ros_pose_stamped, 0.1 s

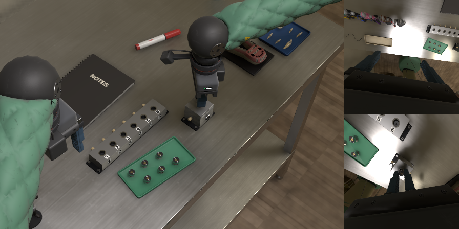R 686 -92 74, 0 0 -100, 79 -61 0, 15. L 646 345 306, 0 0 -100, 0 -100 0, 110. Camera 152 577 1147, 41 -44 -80, -70 -72 4
right_pose: {position: {x: 0.6859, y: -0.0918, z: 0.0742}, orientation: {x: -0.898, y: -0.439, z: 0.000, w: 0.001}}
right_gripper: {position: 0.0147}
left_pose: {position: {x: 0.6458, y: 0.3453, z: 0.3057}, orientation: {x: 1.000, y: 0.000, z: -0.001, w: 0.000}}
left_gripper: {position: 0.1100}

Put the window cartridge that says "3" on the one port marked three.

right_pose: {position: {x: 0.6859, y: -0.0918, z: 0.0746}, orientation: {x: -0.895, y: -0.447, z: 0.000, w: 0.001}}
right_gripper: {position: 0.0005}
left_pose: {position: {x: 0.6457, y: 0.3451, z: 0.3058}, orientation: {x: 1.000, y: 0.000, z: 0.000, w: 0.000}}
